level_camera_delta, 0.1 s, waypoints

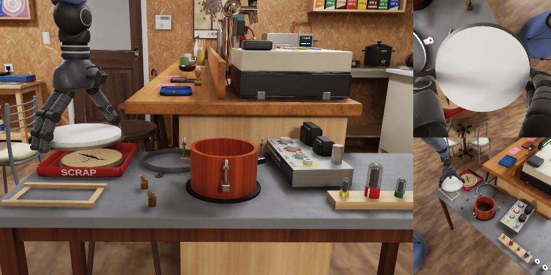R -288 219 785, -1 100 1, -56 0 -83, 152, tips 0 -103 170, 15 103 170, -15 103 170. Base. Camera 369, 0 27 96, 100 -1 0

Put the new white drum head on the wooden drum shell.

R601499518500502499500t500520508i500485507m500486506 B500500500
